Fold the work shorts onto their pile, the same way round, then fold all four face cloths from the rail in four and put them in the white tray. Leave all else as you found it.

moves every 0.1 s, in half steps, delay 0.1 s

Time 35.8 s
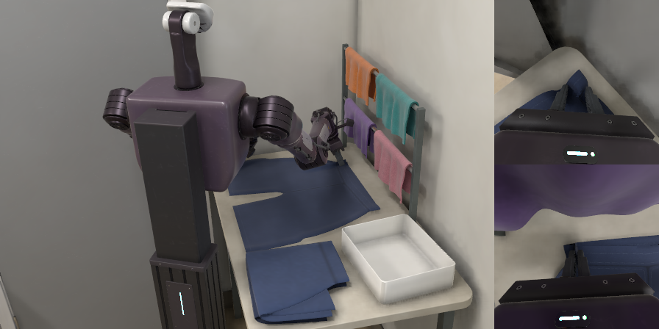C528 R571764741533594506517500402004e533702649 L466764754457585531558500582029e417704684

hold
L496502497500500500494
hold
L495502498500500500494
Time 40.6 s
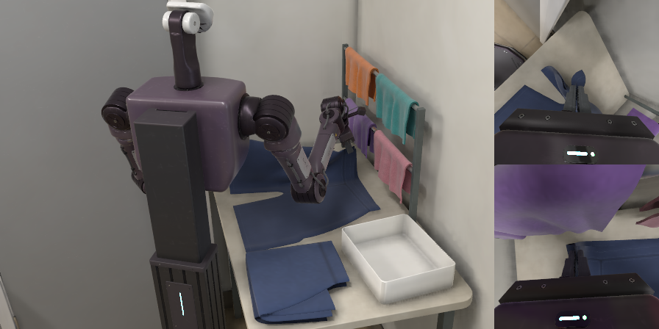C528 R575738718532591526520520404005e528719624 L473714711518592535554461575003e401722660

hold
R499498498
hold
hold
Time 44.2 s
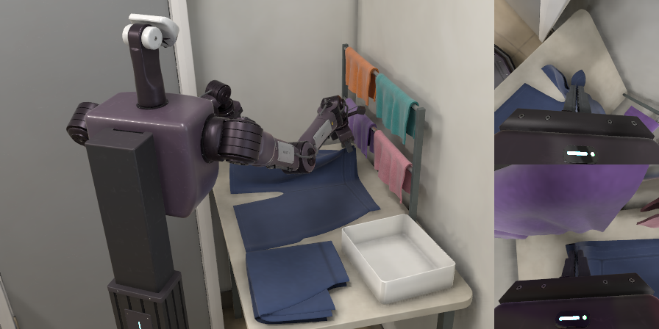C528 R575738719532591526521520404005e520689621 L473714711519592535554461575003e401712646

R500496509 L500498509502498499500 B494502498
R498496505 L499498507 B496501498
R497498504 L499498503 B497501499
R498496501 L498498501499500498500
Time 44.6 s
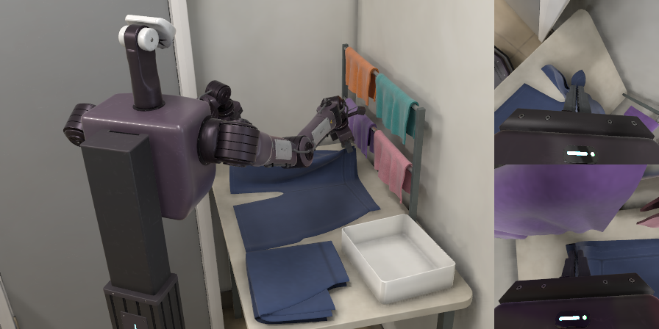C528 R575738718532591526521520404005e518685622 L473714711519592535553460575003e401712645

hold
L497498499
hold
hold
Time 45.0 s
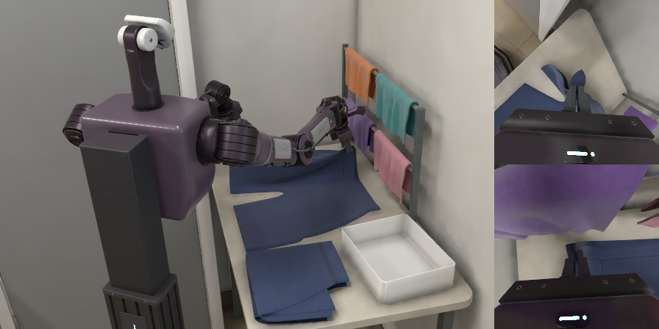C528 R575738719532591526521520404005e518685622 L473714711519592535553460575003e401712645

hold
hold
R497492490 L497492490499500498500
R497490486 L500486482500500496500
R499488485502500499500 L501480477
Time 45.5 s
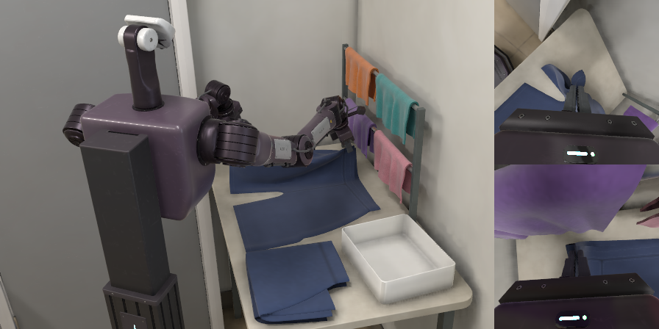C528 R575737718532591526521520404005e519687620 L473713710520592535553460575003e401712644

R499486485 L500480475501502497500
R498488483 L498480474500502496500
R498488483502500499500 L499482473497502495500
R500488482 L501480472497500495500
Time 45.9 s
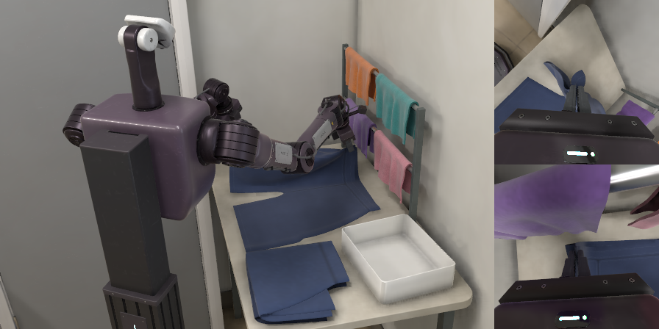C528 R575735715532591527521521404005e519691617 L474709704523591534552458574003e402713643

R501486481503500501500 L502480470500500496500
R500488482 L502480470500502496500
R500488482502498499500 L501480468500502496500
R500488482 L503480467500500496500
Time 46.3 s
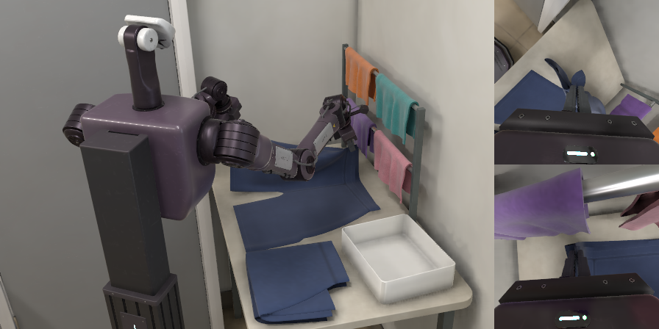C528 R576733711532590528521522405005e519695614 L475705698527590534552457574003e402713641

R499488480503500501500 L503482467500500496500
R499490480 L502484465499502494500
R500494482502500499500 L502490465
R501498481504500498500 L504498464499500498500
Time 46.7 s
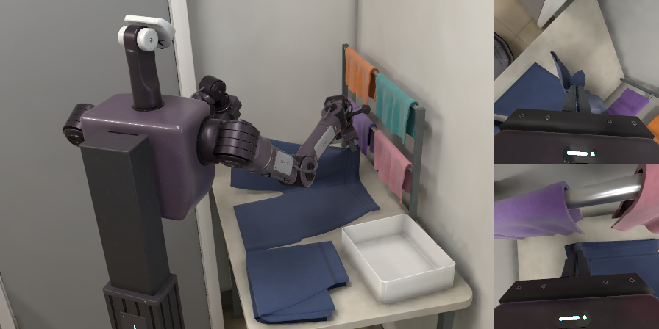C528 R577731707532590530521524405005e519698611 L476702691530589533550455574003e402714639

R500500479 L503504462499500498500
R501504477 L502512461
R501506477502500499500 L504516460
R500508479504500500500 L505520461
